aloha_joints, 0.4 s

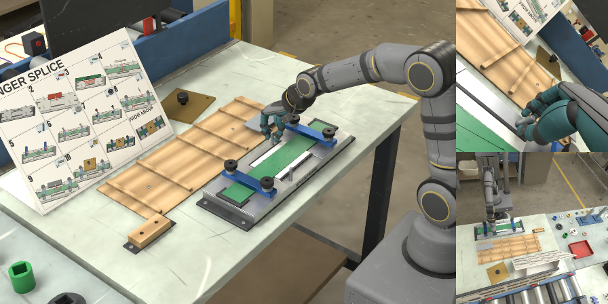R joints 10 11 2 112 3 20 -5, 528 -44 45, 0 0 -100, 100 -9 0, 11, tips 13 28 105, 20 51 106, 6 50 105. Torso joints 427. Base. Camera -256 1040 953, 53 -62 -58, -77 -64 -2
[0.169, 0.196, 0.040, 1.946, 0.049, 0.353, -0.080, 0.13, 0.013, 0.028, 0.105, 0.020, 0.051, 0.106, 0.006, 0.050, 0.105, 0.427, 0.000, 0.000, 0.000]

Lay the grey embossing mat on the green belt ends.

[0.167, 0.175, 0.038, 1.922, 0.045, 0.398, -0.075, 0.41, 0.013, 0.014, 0.105, 0.020, 0.064, 0.106, 0.005, 0.064, 0.105, 0.427, 0.000, 0.000, 0.000]
